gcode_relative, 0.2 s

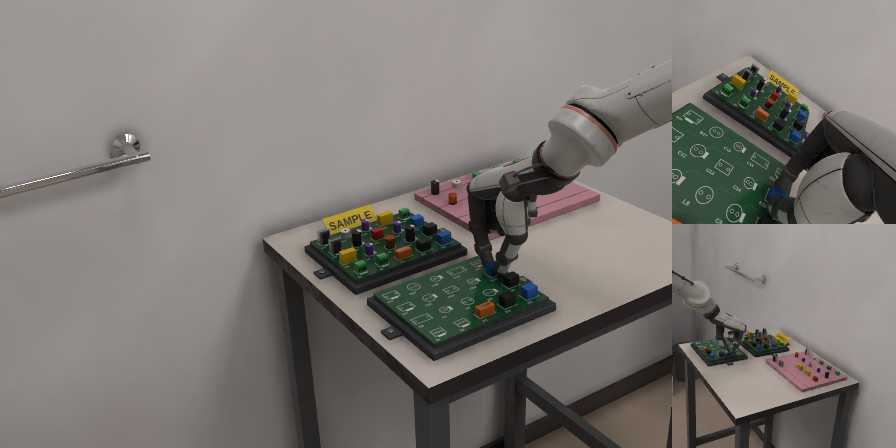R 628 131 45, 6 3 -100, 100 2 6, 0, tips 21 54 176, 22 82 178, 9 64 89, -14 61 80, -31 60 72. Base. Camera -234 803 654, 81 -39 -44, -46 -88 -8

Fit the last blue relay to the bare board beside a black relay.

G91 G1 X2.1 Y-0.2 Z6.9
